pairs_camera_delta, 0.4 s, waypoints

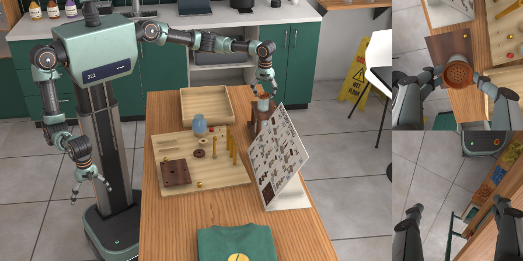R -417 253 1671, 4 83 55, 82 -34 45, 126, tips 0 -75 146, 12 74 147, -12 74 147. L 330 -177 2049, 4 84 55, -99 -5 16, 51, tips 0 35 145, 12 -33 146, -12 -33 146. Base. Camera 1230, -4 -83 -55

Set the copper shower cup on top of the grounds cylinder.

R: position x=+0 y=+0 z=+0 rotation rx=+0.0 ry=+0.0 rz=-0.1 | L: position x=+1 y=-1 z=-1 rotation rx=+0.0 ry=-0.1 rz=+0.1 grip=+10 thumb thumb_x=+0 thumb_y=+6 thumb_z=+0 index index_x=+0 index_y=-7 index_z=+0 middle middle_x=+0 middle_y=-7 middle_z=+0 | base forward=+0 left=+0 turn_left=+0.0
